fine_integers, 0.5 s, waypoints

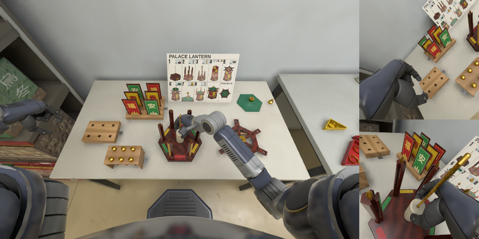R 424 0 130, -13 23 -96, 87 49 0, 32, tips 15 21 124, 23 67 125, 6 69 125, -10 43 56, -22 42 51. L 344 430 333, 0 1 -100, -97 26 1, 19, tips 15 -23 124, 16 -71 126, 7 -43 74, -10 -40 66, -22 -39 60. Base. Head 0 57. Camera 102 2 749, 54 0 -84, 0 -100 0
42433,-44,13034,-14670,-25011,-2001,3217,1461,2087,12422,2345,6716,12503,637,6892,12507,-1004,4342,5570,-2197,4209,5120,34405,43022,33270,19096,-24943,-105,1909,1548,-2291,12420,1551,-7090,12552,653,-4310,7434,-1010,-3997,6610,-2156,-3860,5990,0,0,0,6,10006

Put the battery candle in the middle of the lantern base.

42335,-52,12483,-14680,-25016,-1996,1705,1660,4087,11922,2284,5816,12220,611,5880,12128,-1016,4370,5546,-2161,4207,5123,34413,43013,33255,19096,-24942,-103,1955,1556,-2297,12421,1547,-7075,12549,651,-4318,7452,-1014,-3988,6609,-2130,-3858,5990,-3,-2,0,27,9984
